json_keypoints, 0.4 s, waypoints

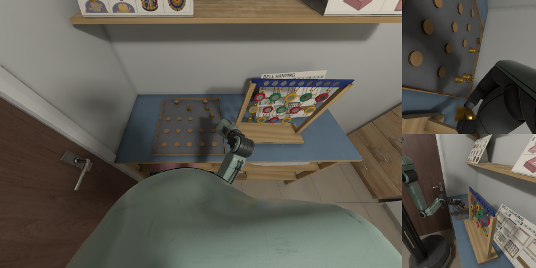R 448 -316 936, 39 -66 -64, 83 55 -6, 8, tips 19 37 149, 21 74 150, 8 54 76, -13 52 67. Base. Camera 96 -23 1550, 51 -18 -84, -33 -94 0
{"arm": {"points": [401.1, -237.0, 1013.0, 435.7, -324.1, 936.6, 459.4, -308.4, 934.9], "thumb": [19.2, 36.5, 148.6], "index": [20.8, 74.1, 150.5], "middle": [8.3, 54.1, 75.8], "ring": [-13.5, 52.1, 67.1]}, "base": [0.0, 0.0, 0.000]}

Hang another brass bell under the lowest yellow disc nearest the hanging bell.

{"arm": {"points": [321.2, -350.0, 981.9, 395.2, -409.8, 908.1, 406.0, -392.9, 908.0], "thumb": [20.6, 49.0, 145.5], "index": [22.5, 62.0, 147.1], "middle": [8.3, 53.9, 76.1], "ring": [-13.4, 52.1, 67.2]}, "base": [0.0, 0.1, 0.000]}
